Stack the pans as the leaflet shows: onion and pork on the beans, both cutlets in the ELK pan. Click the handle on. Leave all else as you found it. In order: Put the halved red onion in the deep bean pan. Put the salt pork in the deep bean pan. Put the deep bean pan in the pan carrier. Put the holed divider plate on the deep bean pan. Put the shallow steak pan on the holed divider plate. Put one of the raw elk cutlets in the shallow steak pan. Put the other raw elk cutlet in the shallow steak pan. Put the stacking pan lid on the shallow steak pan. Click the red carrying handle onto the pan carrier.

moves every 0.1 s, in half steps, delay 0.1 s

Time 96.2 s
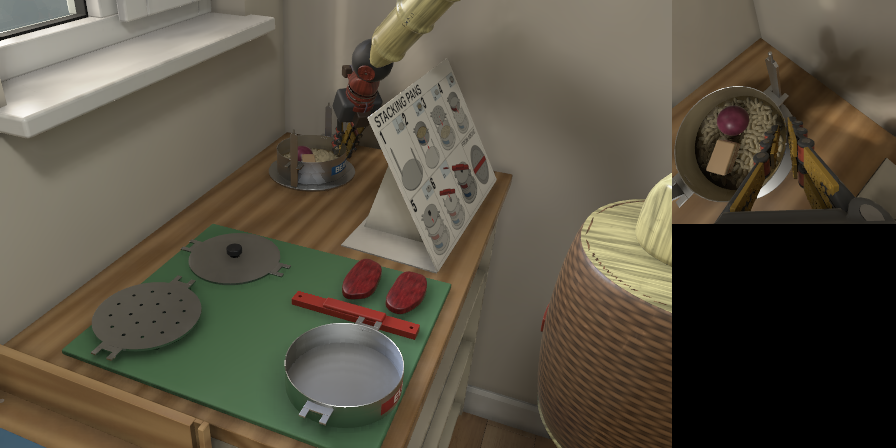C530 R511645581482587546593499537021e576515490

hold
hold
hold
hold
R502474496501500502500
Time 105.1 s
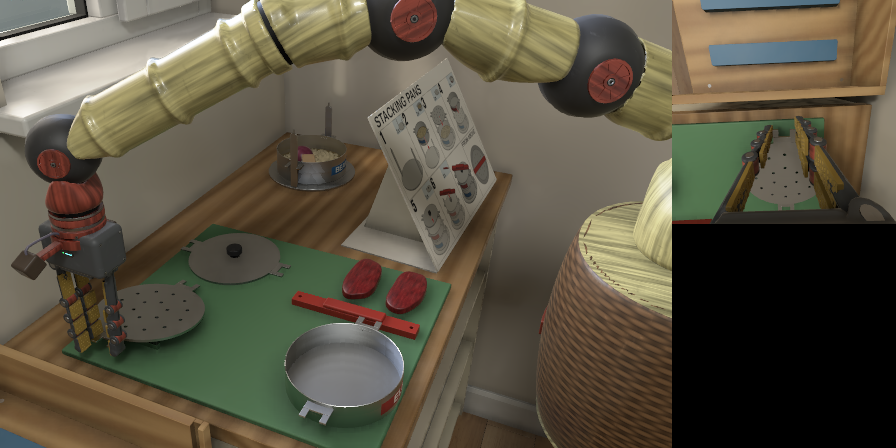C530 R427641412499600499408500539035e526527420

R520418493
R517434496
R513452498
R509474499
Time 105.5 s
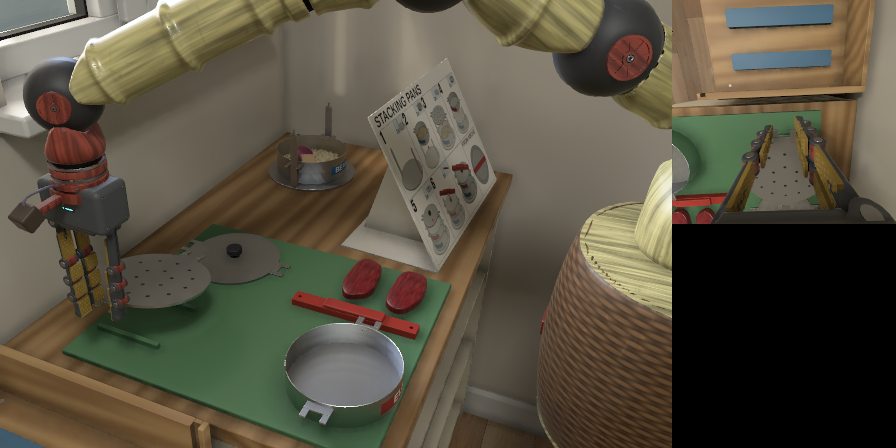C530 R430626411499600499408499539035e530519420

hold
hold
hold
R508480514
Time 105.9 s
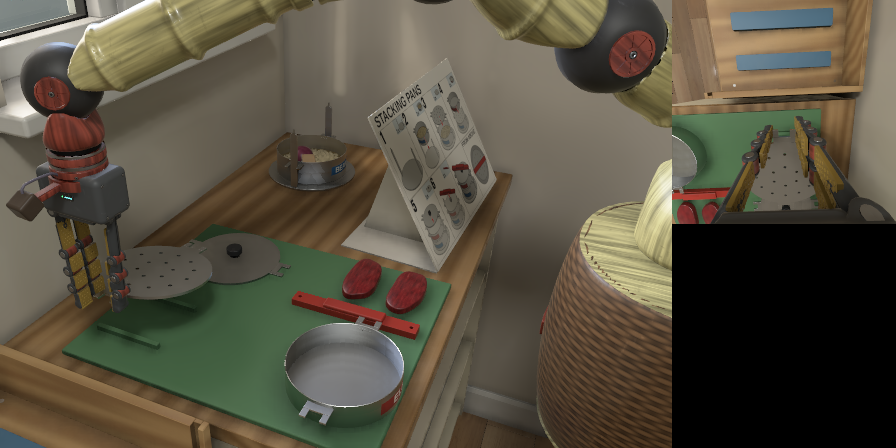C530 R430624411500600499408500539035e530517420

R515464531
R527462562
R538472585502500499500
R541478599
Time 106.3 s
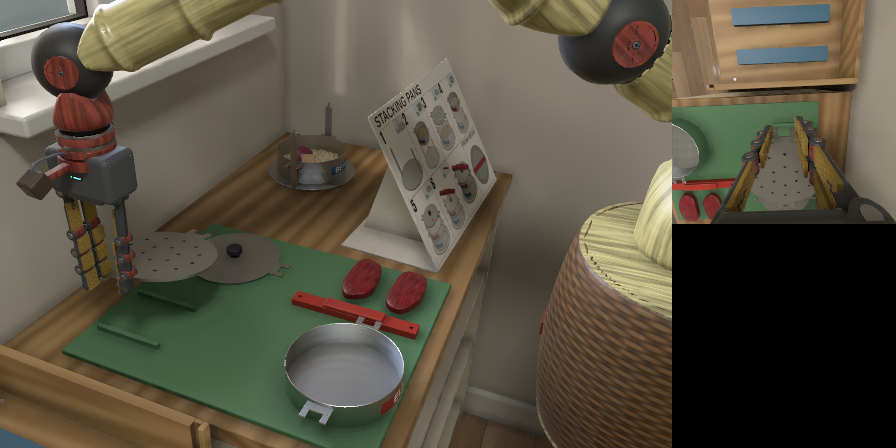C530 R434619420499600499408500539035e535509426

R539478600
R541478599
R541478599504498499500
R542478600
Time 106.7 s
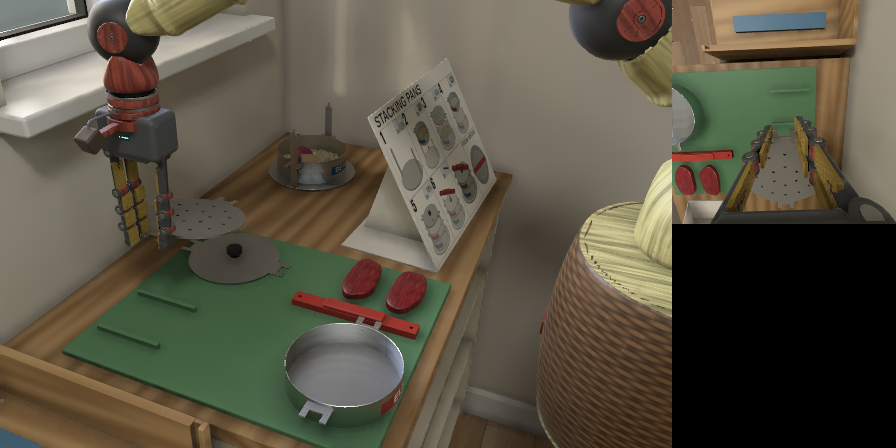C530 R441615439500600499408500539035e539502434

R542478600
R542478600
R542478600
R542478600
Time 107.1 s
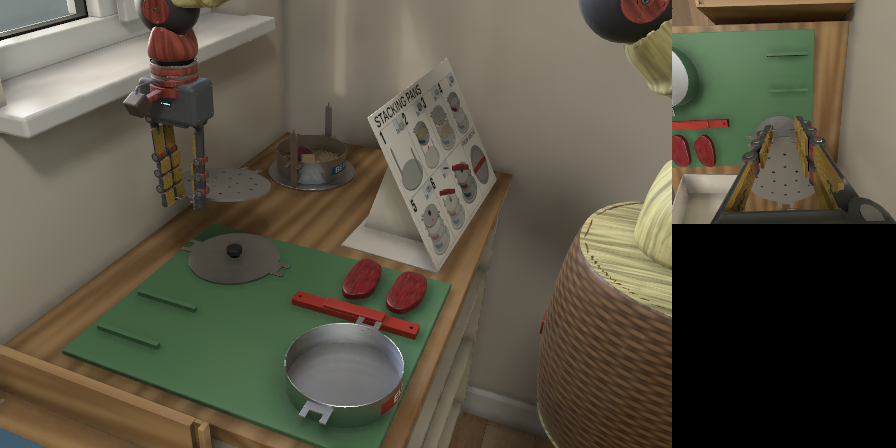C530 R449612461499600500408499539035e545496444

R539478600
R541480599
R542480600503500498500
R542478600
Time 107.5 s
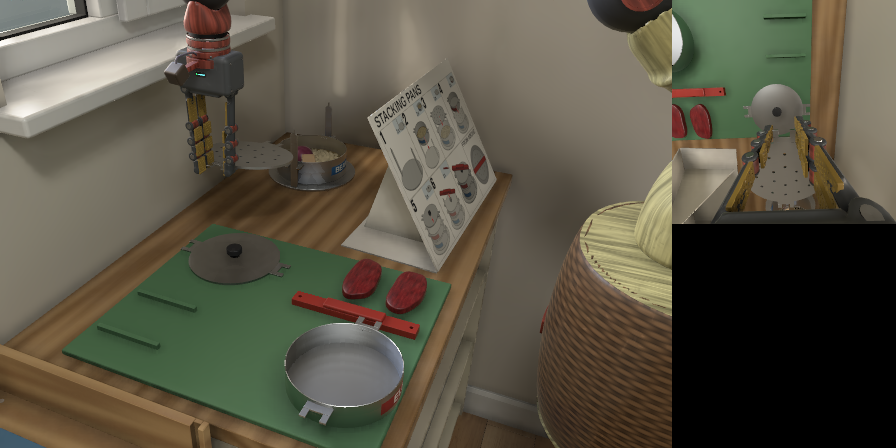C530 R457608483499600500408499539035e550493454

R542478600
R542478600
R542478600503498500500
R541478599
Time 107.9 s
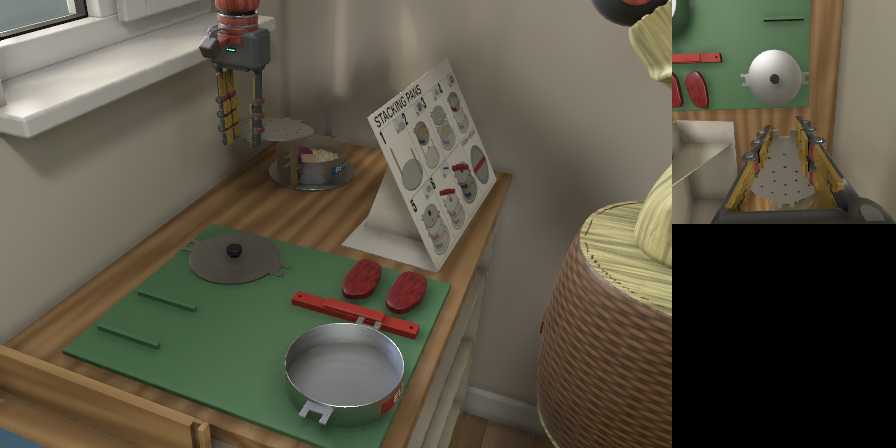C530 R466604504500600500408500538035e555492463

R541478599
R542478600
R542482600
R542488600503500498500
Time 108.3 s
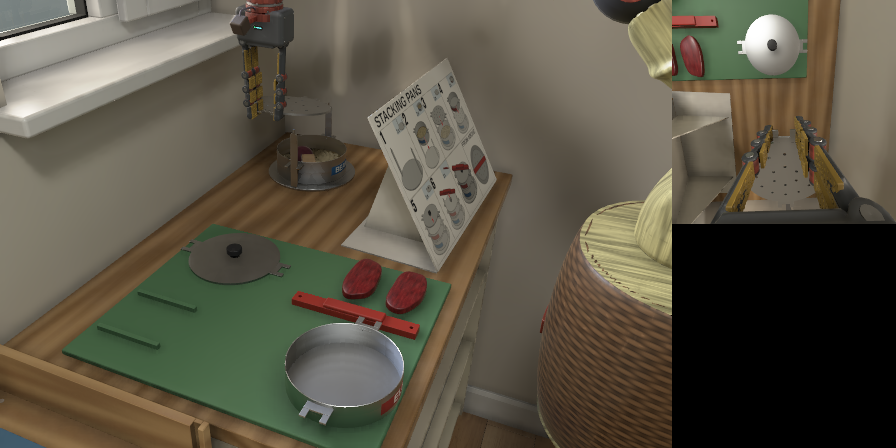C530 R475600529499600501407499538035e560493476

R541498599
R534524586
R527546569503500500500
R518552539
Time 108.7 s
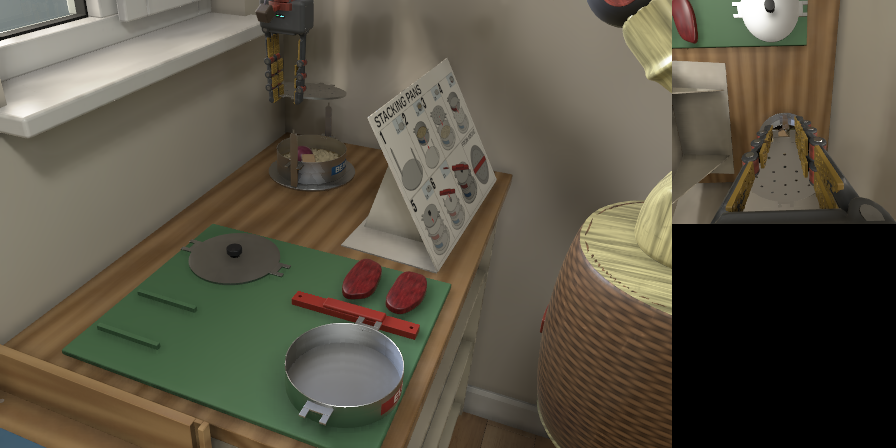C530 R482601547500600501407500537035e561498484

R508538514
R503518498
hold
hold
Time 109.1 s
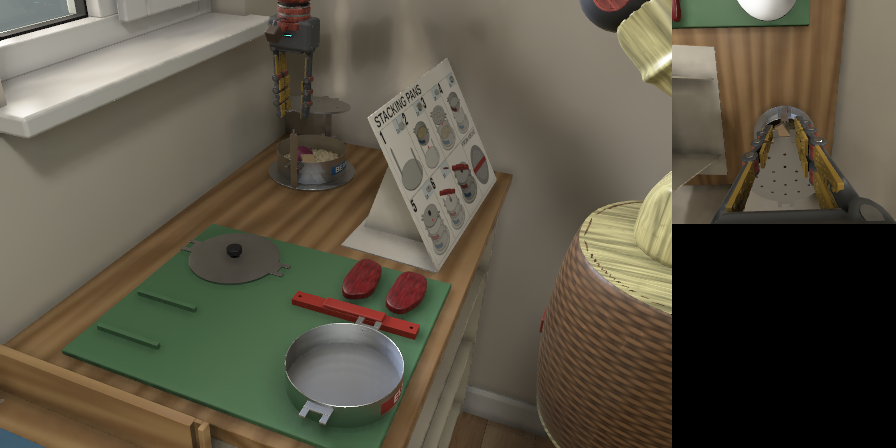C530 R484611552500600501407499537035e561502487

R502496499
hold
hold
hold
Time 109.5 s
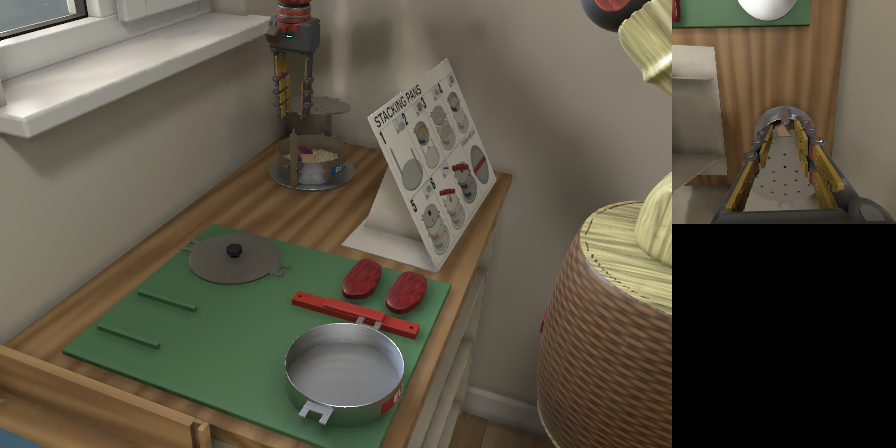C530 R484611552500600502407499537035e560502487

hold
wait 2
R499496496
hold
hold
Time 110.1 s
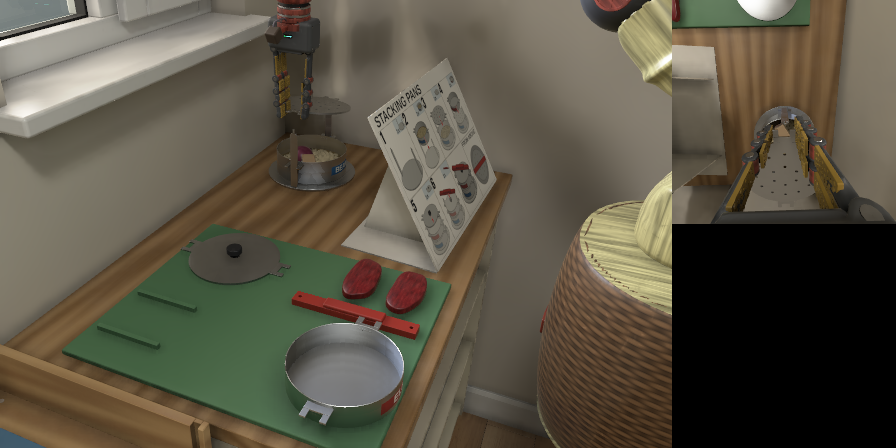C530 R484611552500600502407499537035e560502487

hold
R499500498503500498500
R496506498
R498512497503500498500
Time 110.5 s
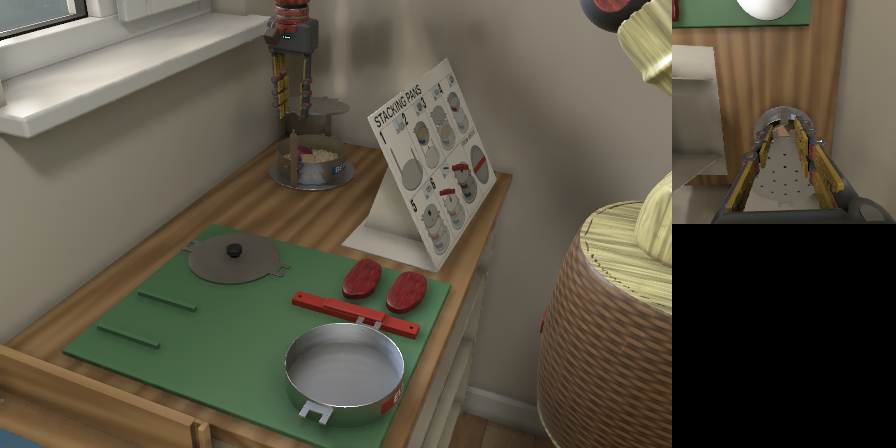C530 R483612552501600502407500537035e560503487

R500518497
R502524499
R502530499
R503534498
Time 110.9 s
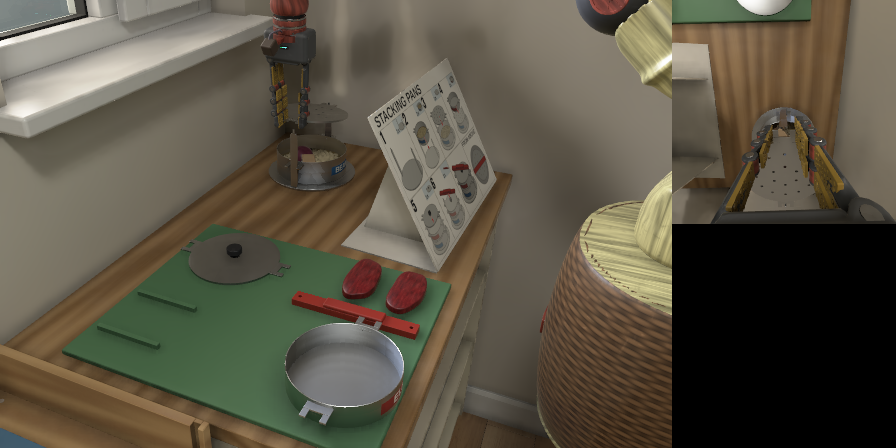C530 R483618552501600503407500537035e558506488

R503534498
R502538499
R502542499
R502544499
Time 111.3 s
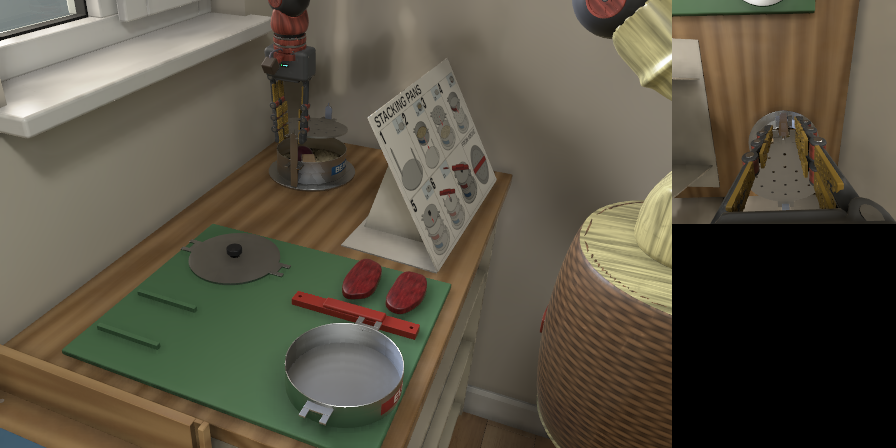C530 R483626552501600503407500537035e557509489

R502538499
R502530499
R500526497
R500522497
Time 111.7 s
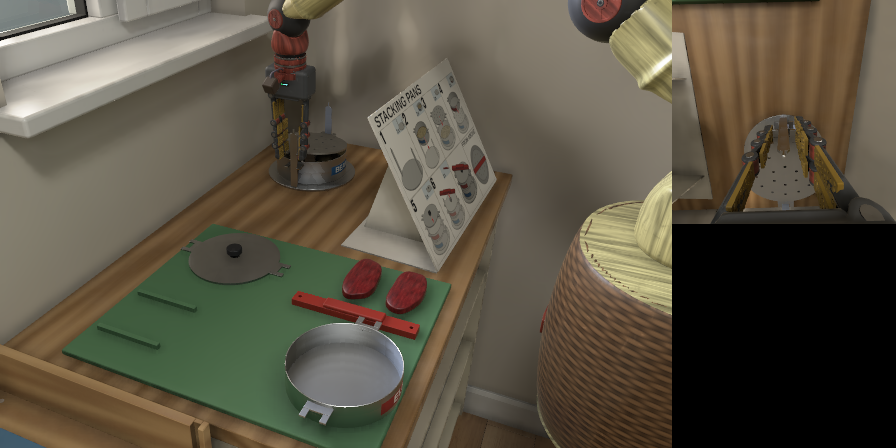C530 R483635552501600503407500537035e555513491

R500520497
R502510499
R502502499
hold
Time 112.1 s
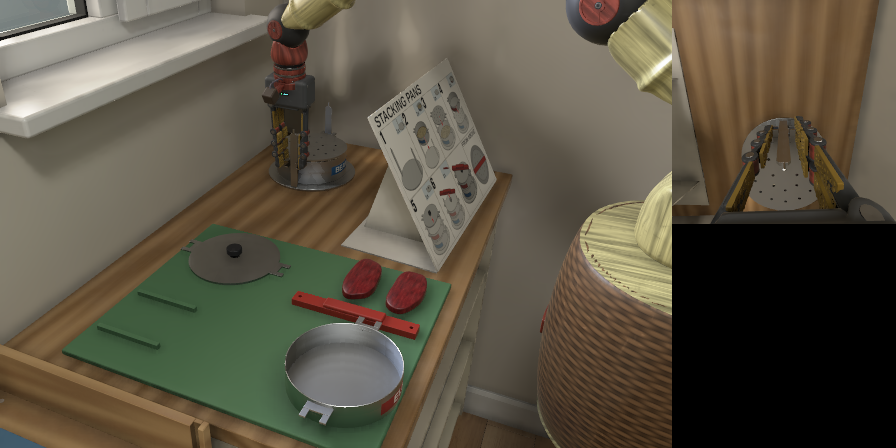C530 R483639552502600504407500537035e553516491

hold
R502496499498500501513
hold
hold
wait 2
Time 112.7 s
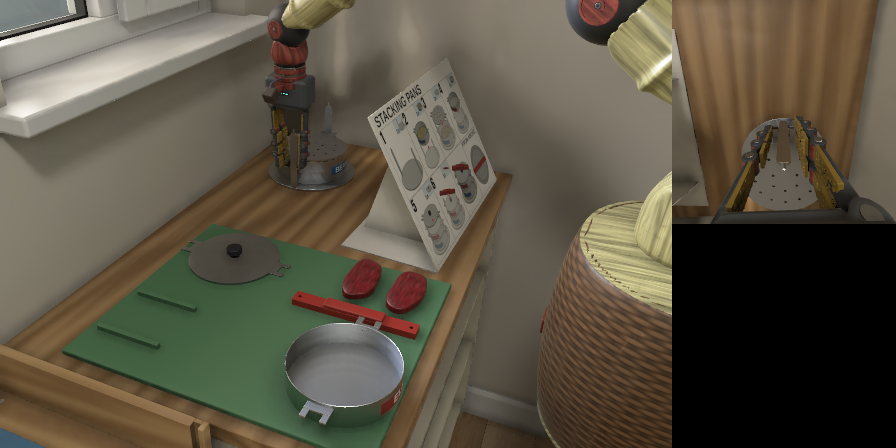C530 R483639552501600503407500537036e553516491

hold
hold
R503474498
R503448498
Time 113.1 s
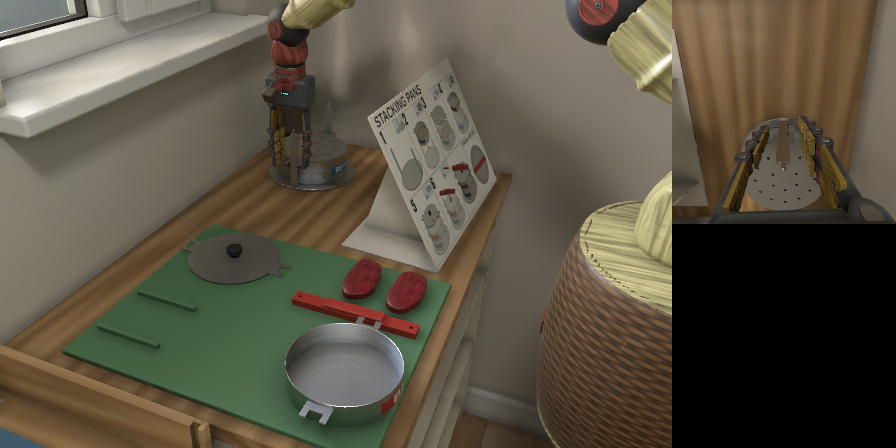C530 R483639552501600503407500537048e554516491

R503418493498500501500
R505402487
R505392479496506501500
R507392468492512503480
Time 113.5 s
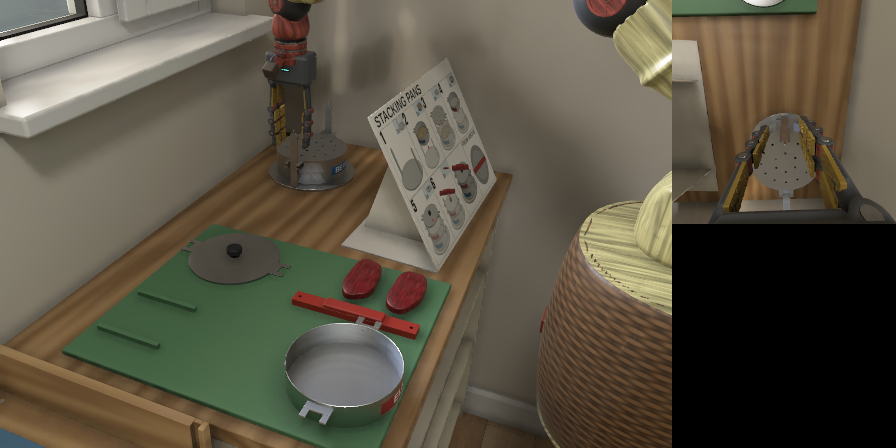C530 R483624551501600502407500537048e557507488

R513402452491518504500
R515412435488522504500
R518430418486524505500
R521452405486526508500
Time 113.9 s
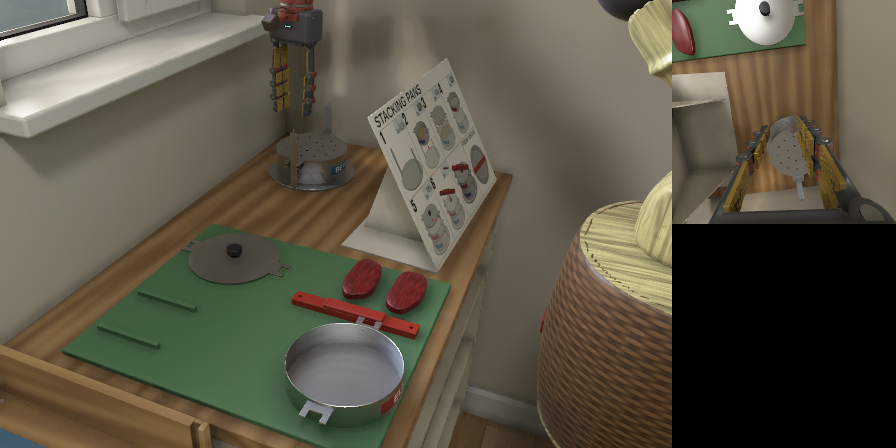C530 R485603541497600497413499548043e564494481

R524476395484528509500
R521492392485530510500
R521506395485532510500
R522512399485532510500
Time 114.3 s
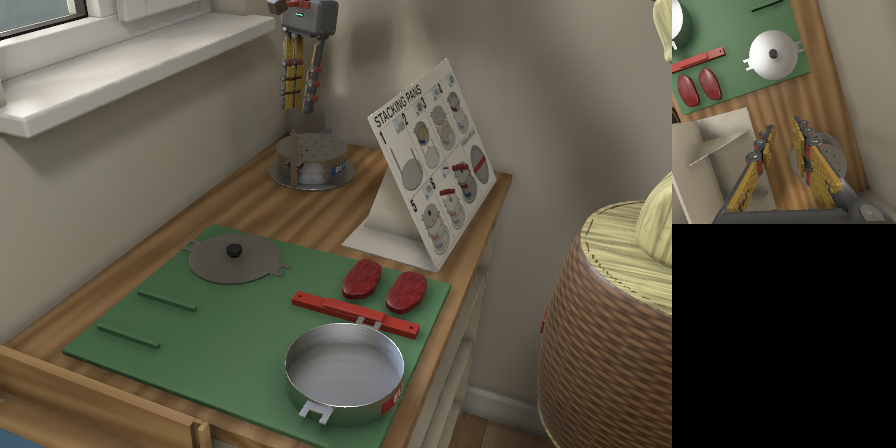C530 R489597519489599489425499566028e574481471

R523514405485532513500
R524512409486532515500
R524512412489534515500
R525512414490534514500
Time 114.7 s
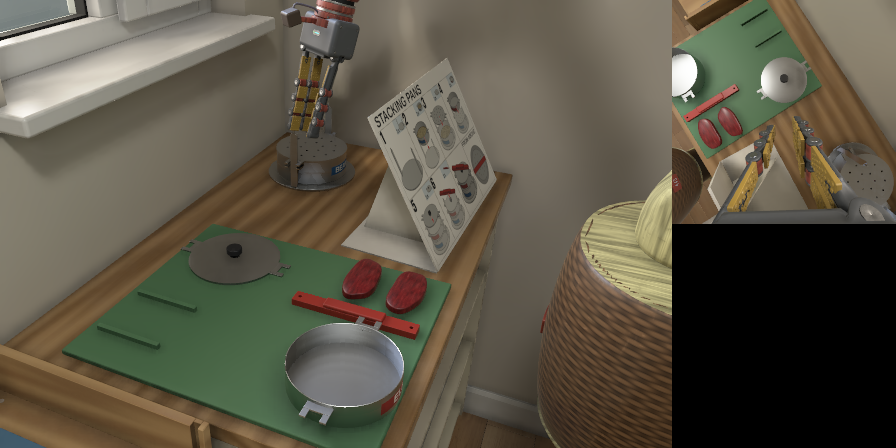C530 R494600499476596484443500582028e582472461

R525510418490532514500
R525510421492532516500
R525510424492534516500
R526508425493534515500
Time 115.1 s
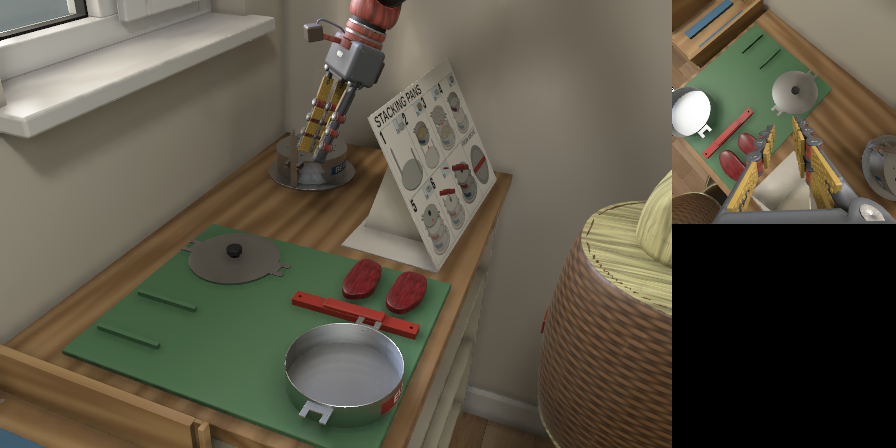C530 R499603478460591487468499595028e594466449

R527506427496532515500
R528508429498532514500e533492460
R527508437496530512500
R524506444497528510500
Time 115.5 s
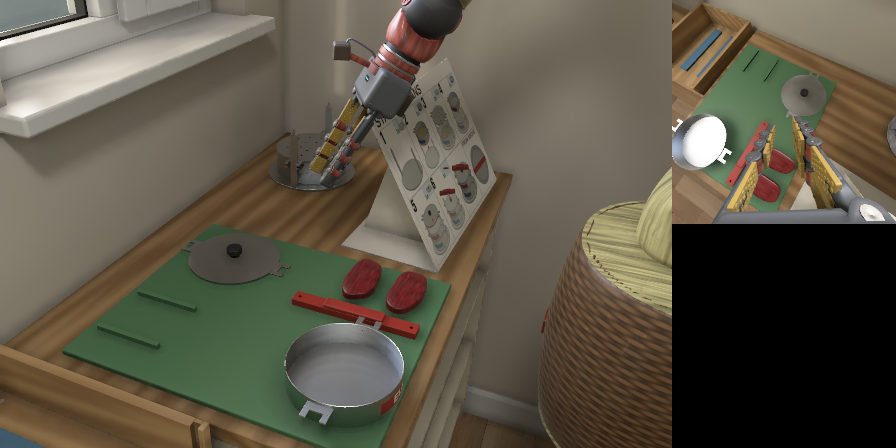C530 R503605464450586496490499599028e600464441

R523504449499528508500
R526504450499526508500
R525504448499526508500
R527506444500528507500
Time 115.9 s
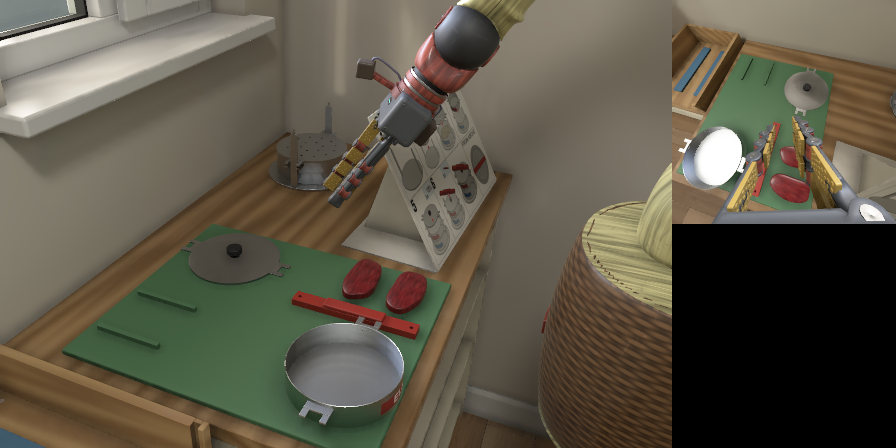C530 R509607451444582508513500599028e617471431

R529508438499532506500
R530508435500536503500
R530508435498536501500
R530510435497536500500
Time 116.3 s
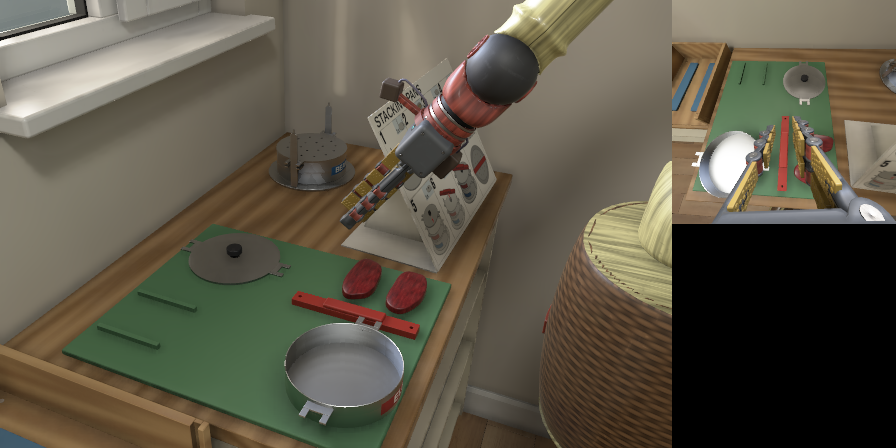C530 R515609438445580523538500592028e626478428

R529512438496536498500
R530516439497536495500
R530518439497536495500
R527522442495536496500
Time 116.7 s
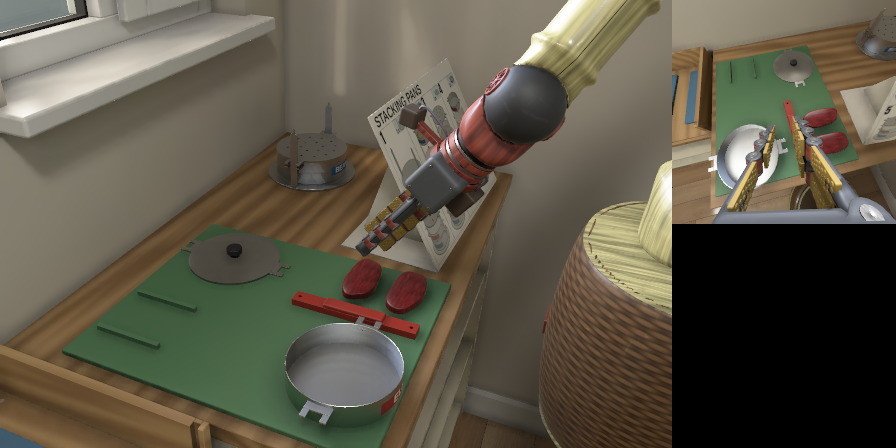C530 R520612426453581535559500580028e622480425

R527526444494534495500
R526534450494536495500
R522540455493536497500
R519546462496536498500
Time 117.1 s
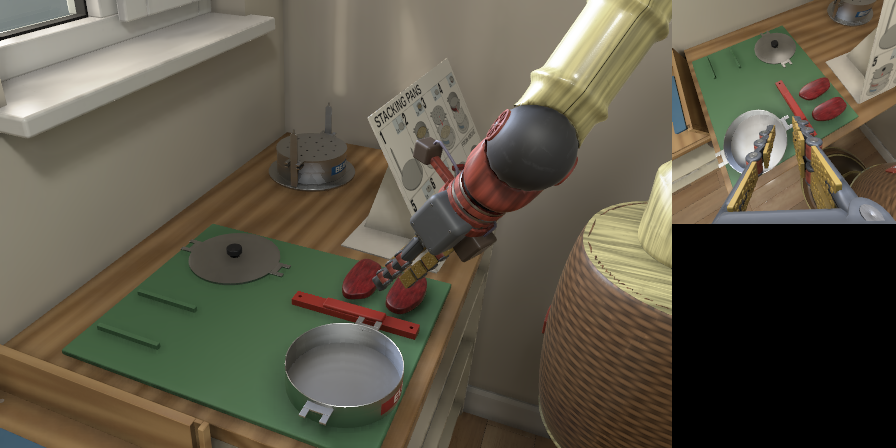C530 R526617414466583544579500561028e611482418

R517550468496536498500
R513554476497536500500
R508554484501534502500
R505544494503528500500
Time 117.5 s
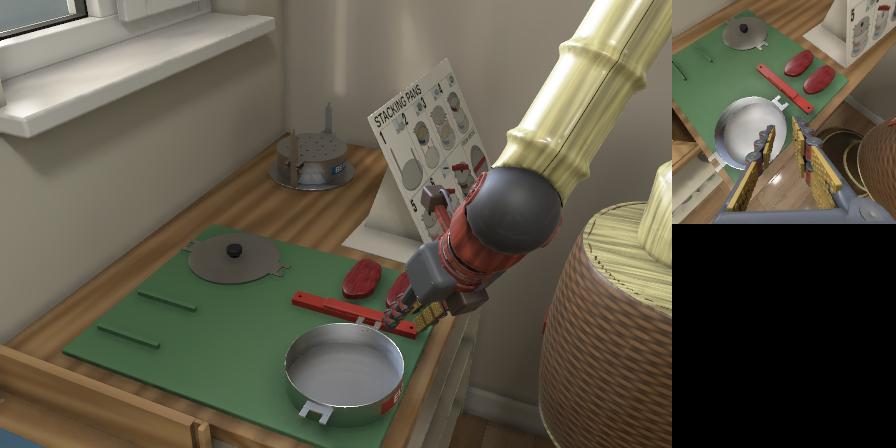C530 R529629406480584550593500537028e599489408

R504530499501518502500
R504514502500510503500
R504504502
hold
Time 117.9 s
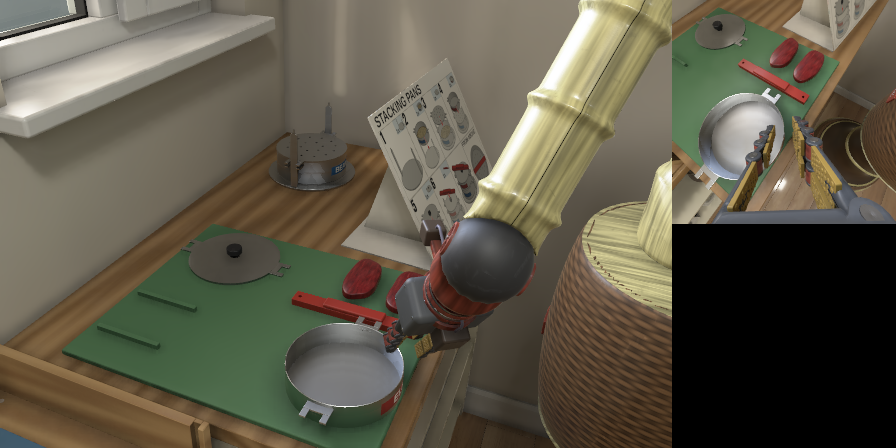C530 R530636405487583555597500522028e592495403

hold
hold
Re502514503
hold
Re501510502
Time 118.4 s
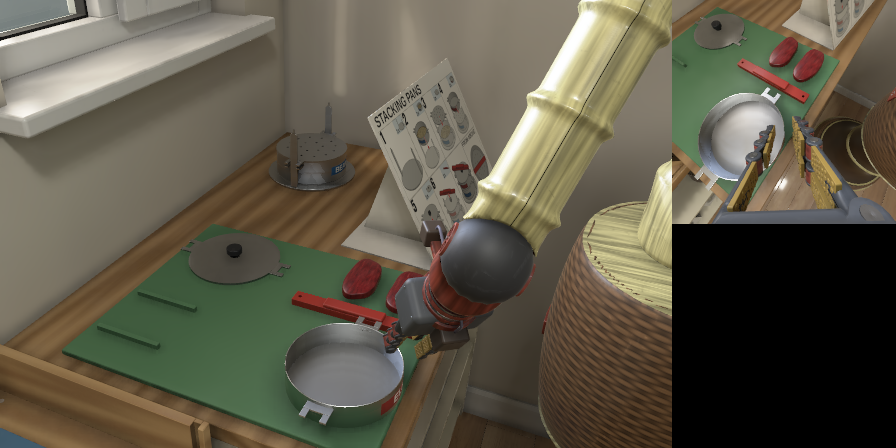C530 R530637405487583554597500522028e592495403

hold
R500506507
R494516516500500500500
R494530516
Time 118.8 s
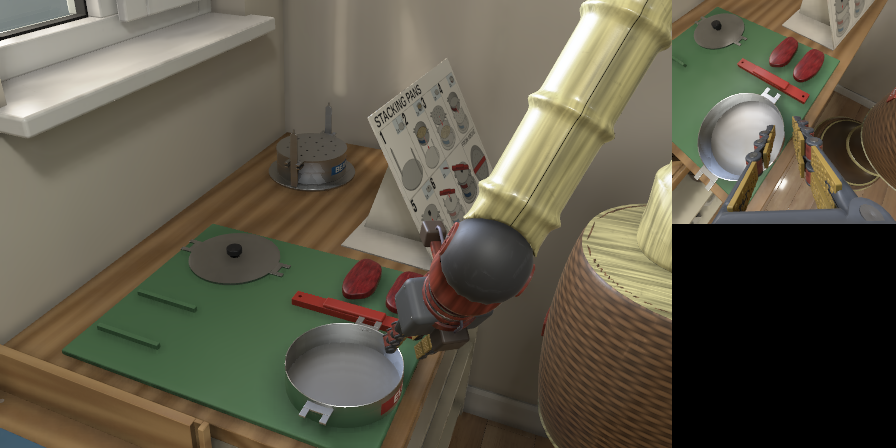C530 R529637406487583554597500522028e593497403

R497536507500500500472
R503534500
R504524499
R503510500
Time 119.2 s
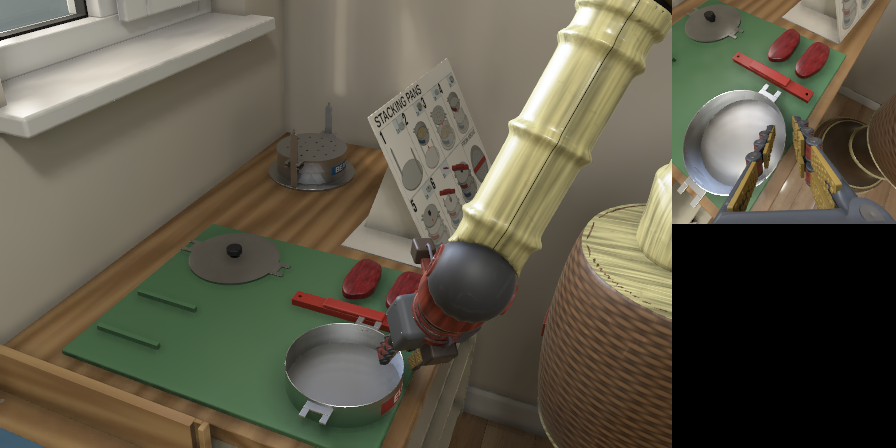C530 R529646408488583555598500522027e588502401

hold
hold
hold
hold
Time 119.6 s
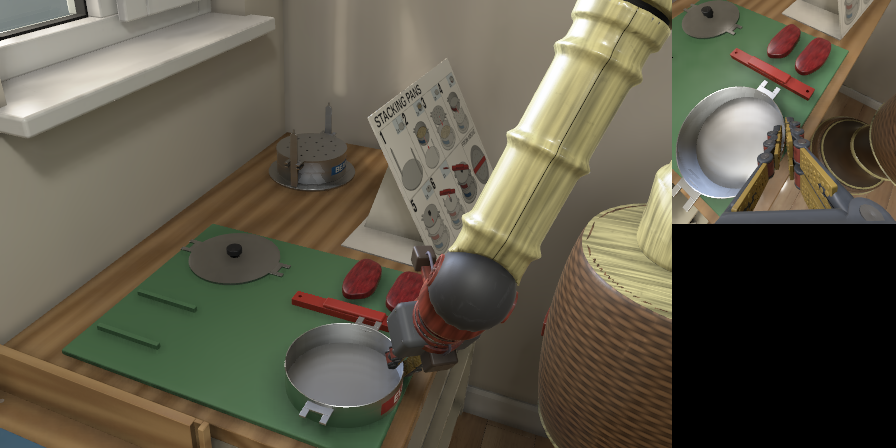C530 R529647408488583554598500522005e588502401

hold
hold
hold
hold
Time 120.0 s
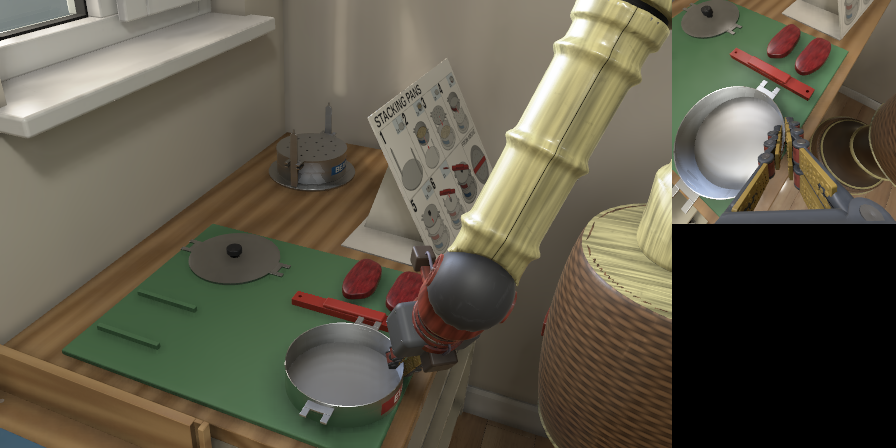C530 R529647408488583555598499522004e588502401

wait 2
R496480512
R490462527
R473450551
R459450573
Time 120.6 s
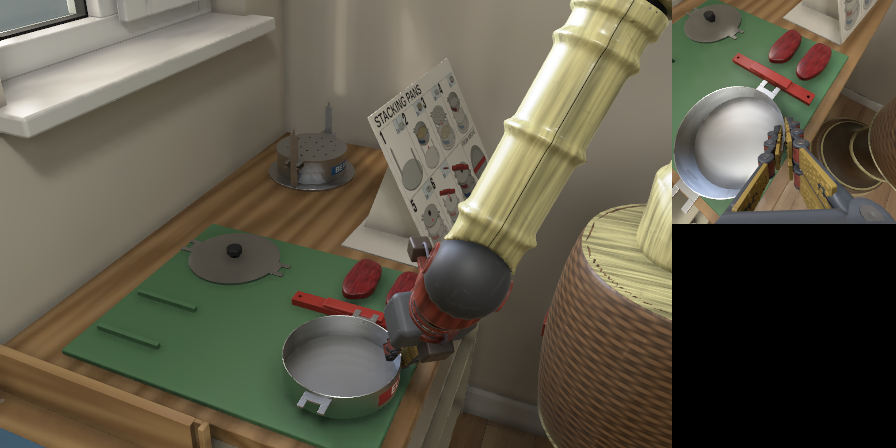C530 R527643410488583554597500522004e589500404

R451452584
R451454586
R452454588
R449452587
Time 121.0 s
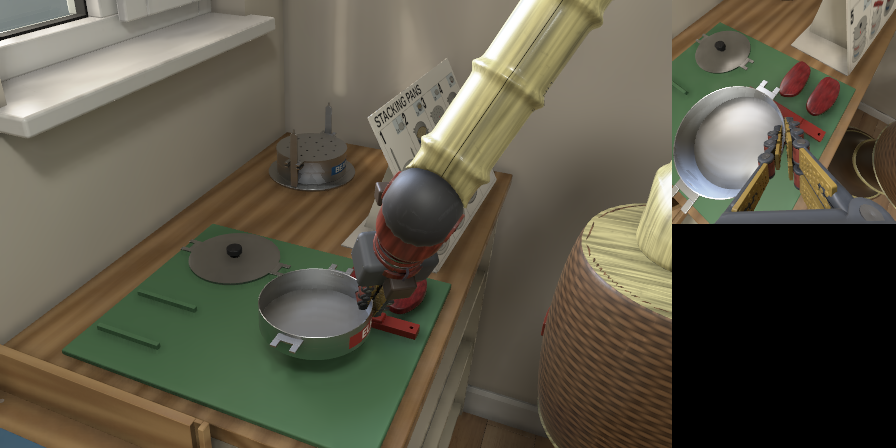C530 R516633430489584553598499522004e588494415

R451454586
R452454588e487496534
R450454589504500502500e487498534
R453454590e485498530
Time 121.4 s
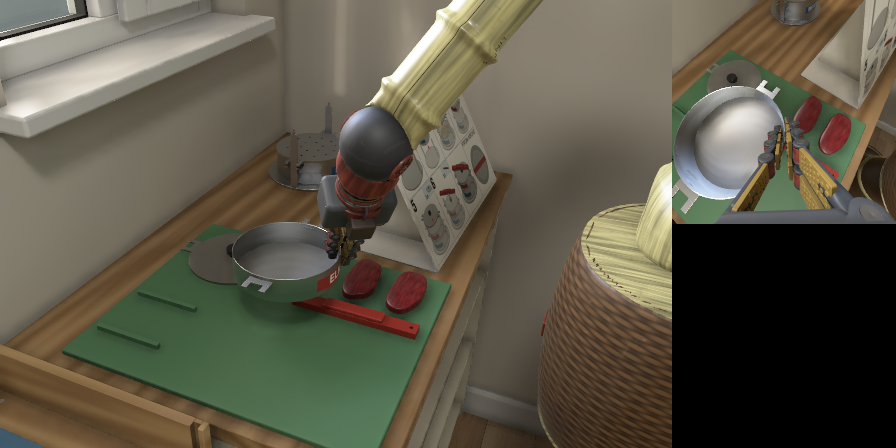C530 R506625446489584553598499522004e587491421

R457454592e484498533
R461454594
R468458596
R472460598
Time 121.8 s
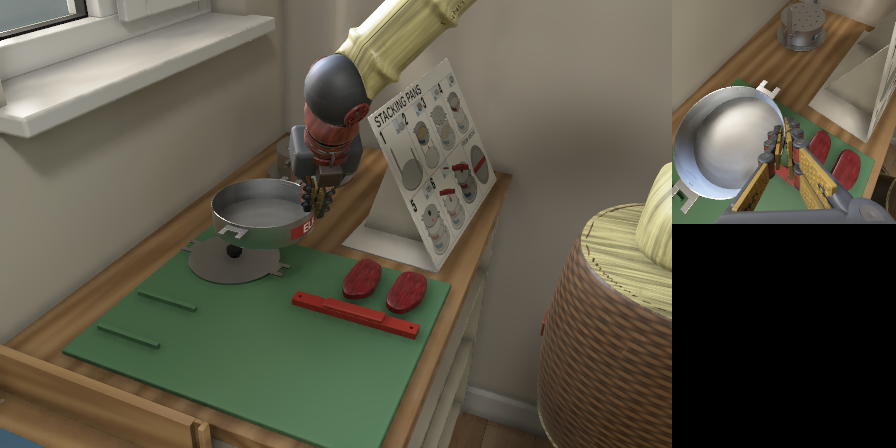C530 R495615469489583554598499522004e584490430

R478460601
R484462605501500502500
R491464605
R496468606
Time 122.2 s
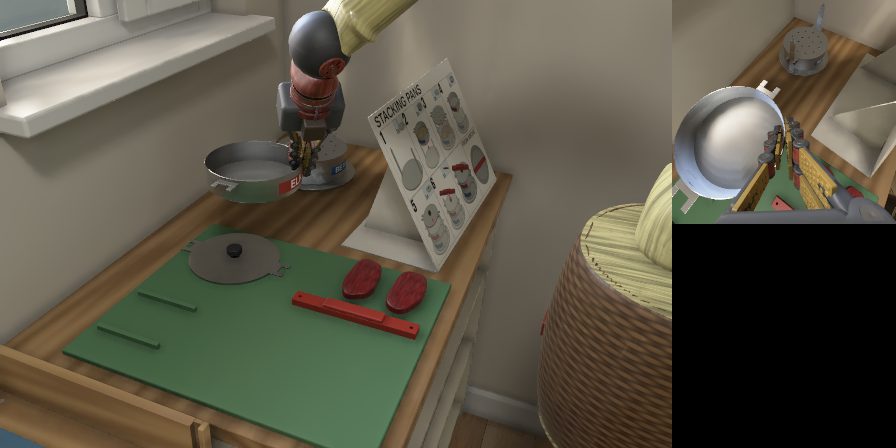C530 R490608491489584554598499522004e582488439

R505470607
R512472607
R519474607
R522476607
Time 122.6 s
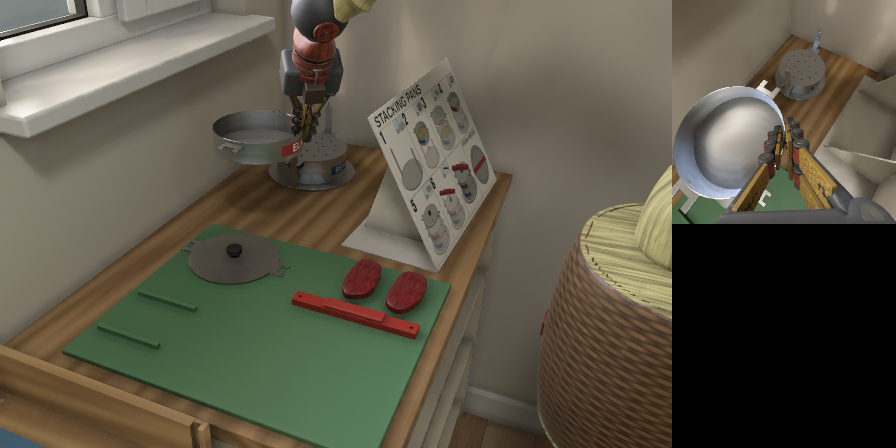C530 R491604511489584553598499522004e582487445

R530480604
R534482603503500500500e501510543
R537484604e501512543
R538486603e501510546
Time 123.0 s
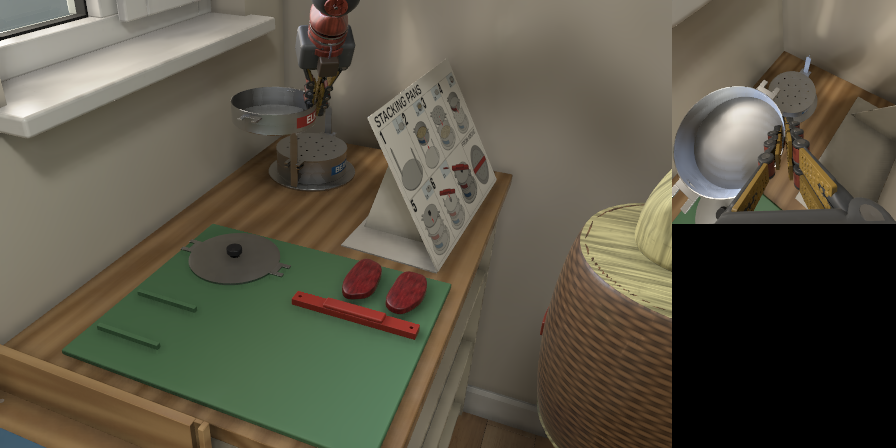C530 R497600537489584554598499522004e584487456

R538482603e501510546
R538486603
R538494603
R536504599
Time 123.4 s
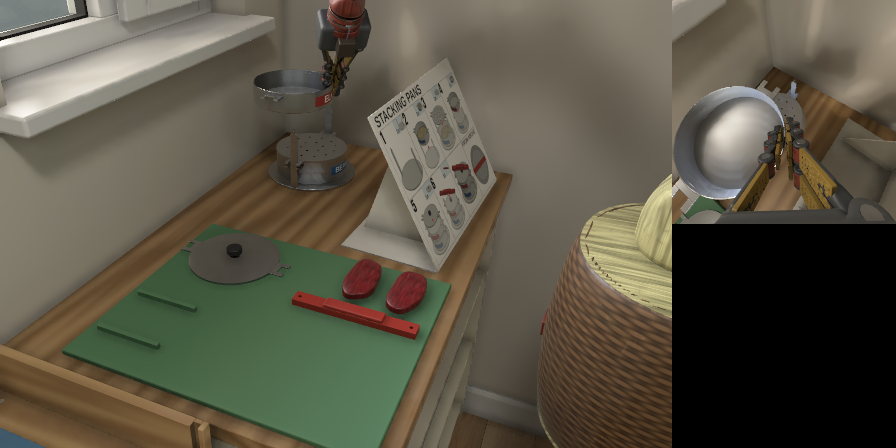C530 R504598556489584554598499522004e585488463

R532528587
R526548568
R515552538
R506538513
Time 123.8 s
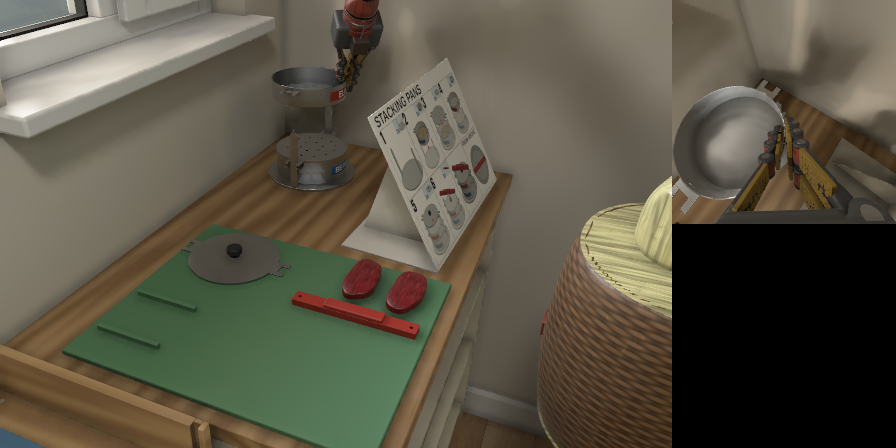C530 R511605576489584553598499522004e584493474

R502520496
R500504493
hold
hold
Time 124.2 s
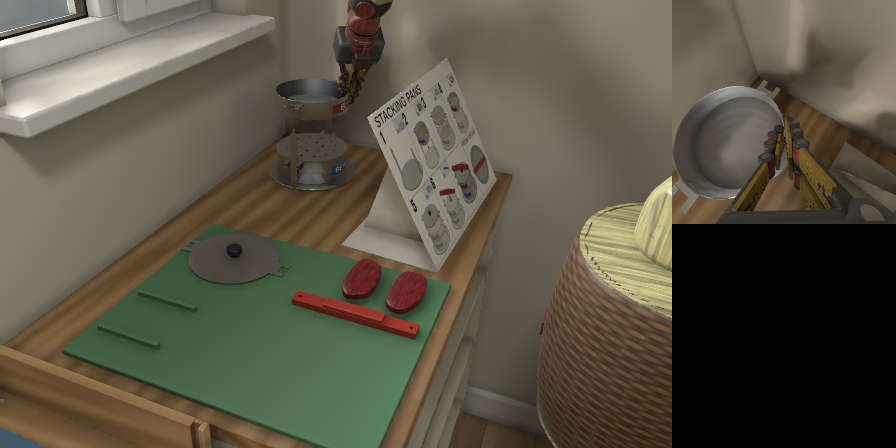C530 R512611578489583554598499522004e583496476

hold
hold
hold
R501494494
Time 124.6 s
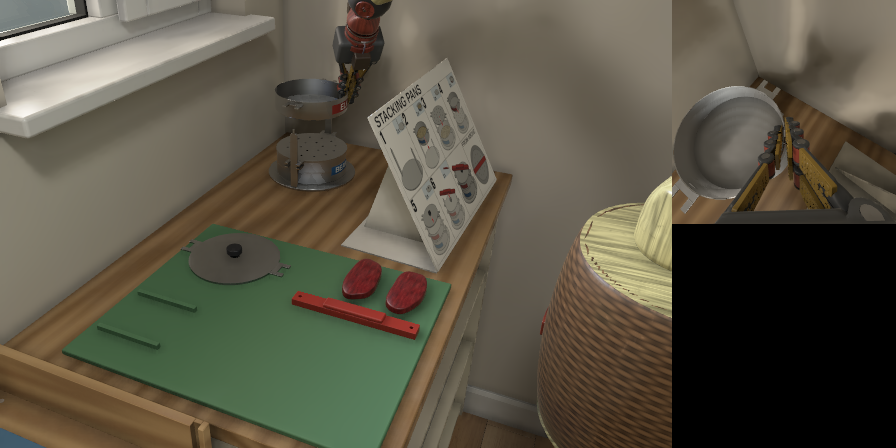C530 R512611578489583554598499522004e583496477

hold
R499496496
R500496497
hold
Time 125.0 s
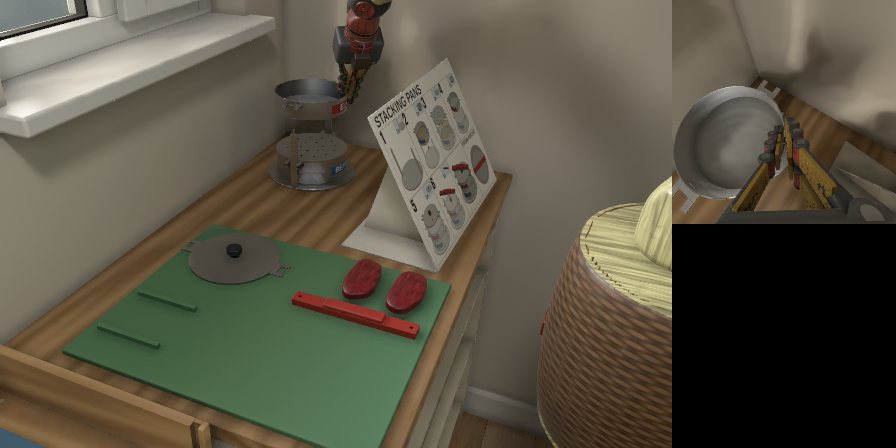C530 R511611577489583554598499522004e583496476

R502498499
R503510500
R506524501500500500500
R506536501
R503540500500500500500
